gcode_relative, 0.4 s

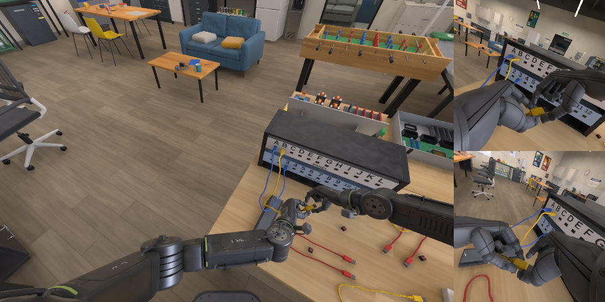R 405 -294 152, -11 33 -94, 95 32 0, 14, tips 13 21 105, 13 59 106, 5 37 59, -8 34 51, -19 34 46. L 396 -276 146, 18 -87 -45, -98 -21 0, 4, tips 12 -27 104, 14 -49 106, 6 -38 53, -8 -36 47, -18 -35 43. Base. Head 0 48. Camera 132 -3 742, 67 0 -75, 0 -100 0

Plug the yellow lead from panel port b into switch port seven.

T1 G91 G1 X1.8 Y-6.1 Z16.9 A0.0 B0.0 C0.0 S12.1
T1 M100 (thumb) -0.2 1.0 0.0
T1 M100 (middle) 0.0 -0.2 1.2
T1 M100 (ring) 0.1 0.1 2.4
T1 M100 (little) 0.5 -0.3 1.4
T2 G91 G1 X0.0 Y0.0 Z0.0 A0.0 B0.0 C0.0 S0.0
T2 M100 (thumb) 0.0 2.1 0.5
T2 M100 (index) -0.5 -2.0 0.5
T2 M100 (middle) 0.0 1.0 2.5
T2 M100 (ring) 0.0 0.7 2.7
T2 M100 (little) 0.6 1.0 2.3
